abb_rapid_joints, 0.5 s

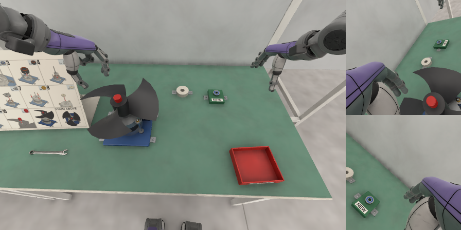R joints 101 66 -88 105 69 -56 33, 526 -266 209, 0 0 -100, 97 23 0, 96, tips 15 -12 123, 21 106 124, 4 106 125, -13 107 122. L joints 103 80 -81 125 83 -60 18, 421 248 260, -1 0 -100, -87 49 1, 52, tips 15 -12 124, 24 -77 125, 6 -82 125, -10 -40 66. Torso joints 503. Base. Head 4 55. Camera 115 5 537, 57 4 -82, 8 -100 0
T_ROB_R: MoveAbsJ [100.5,65.8,-87.7,105.3,68.5,-55.7,32.5], vmax, fine, tool0;
T_ROB_R: g_MoveTo 96.0;
T_ROB_R: Set_thumb [15.0,-12.1,123.0];
T_ROB_R: Set_index [21.1,105.7,124.2];
T_ROB_R: Set_middle [3.9,106.4,125.3];
T_ROB_R: Set_ring [-12.6,106.8,121.6];
T_ROB_L: MoveAbsJ [102.9,80.0,-80.9,125.0,82.7,-60.5,17.9], vmax, fine, tool0;
T_ROB_L: g_MoveTo 52.1;
T_ROB_L: Set_thumb [15.1,-12.4,124.4];
T_ROB_L: Set_index [23.7,-77.1,125.3];
T_ROB_L: Set_middle [5.8,-81.9,125.4];
T_ROB_L: Set_ring [-9.8,-40.5,66.4];
Set_torso [503.2];
Set_base [0.0,0.0,0.0];
Set_head [4.3,55.1];

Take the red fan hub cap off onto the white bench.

T_ROB_R: MoveAbsJ [100.7,65.9,-87.6,105.5,68.6,-55.8,32.6], vmax, fine, tool0;
T_ROB_R: Set_thumb [14.9,-12.0,123.1];
T_ROB_R: Set_index [21.1,105.6,124.2];
T_ROB_R: Set_middle [3.9,106.3,125.3];
T_ROB_R: Set_ring [-12.6,106.7,121.6];
T_ROB_L: MoveAbsJ [100.8,70.2,-82.0,108.3,111.3,-63.6,-38.6], vmax, fine, tool0;
T_ROB_L: g_MoveTo 34.4;
T_ROB_L: Set_thumb [15.1,-22.1,124.5];
T_ROB_L: Set_index [23.9,-71.0,125.3];
T_ROB_L: Set_middle [5.8,-71.5,125.4];
T_ROB_L: Set_ring [-9.7,-39.9,67.1];
